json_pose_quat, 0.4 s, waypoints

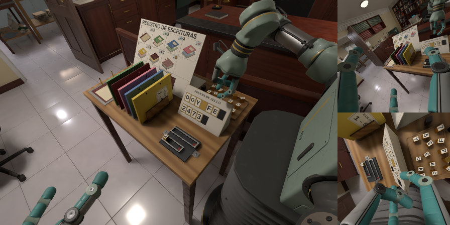R 374 -108 1021, 28 14 -95, -79 -53 -31, 35, tips 0 29 102, 21 12 147, -21 12 147. L 433 390 1175, 54 -84 -7, -84 -54 -3, 142, tips 0 82 147, 71 -41 147, -71 -41 147. Camera 211 345 1411, 46 -51 -73, -80 -60 -8
{"right": {"position": [0.374, -0.108, 1.021], "rotation": [0.131, -0.871, 0.466, -0.090], "gripper": 0.035, "thumb": [0.000, 0.029, 0.102], "index": [0.021, 0.012, 0.147], "middle": [-0.021, 0.012, 0.147]}, "left": {"position": [0.433, 0.390, 1.175], "rotation": [0.315, 0.637, -0.360, 0.605], "gripper": 0.142, "thumb": [0.000, 0.082, 0.147], "index": [0.071, -0.041, 0.147], "middle": [-0.071, -0.041, 0.147]}}

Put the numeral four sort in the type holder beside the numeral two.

{"right": {"position": [0.355, -0.183, 0.942], "rotation": [-0.081, -0.638, 0.752, 0.144], "thumb": [0.000, 0.029, 0.103], "index": [0.021, 0.013, 0.147]}, "left": {"position": [0.433, 0.389, 1.175], "rotation": [0.315, 0.637, -0.360, 0.604]}}
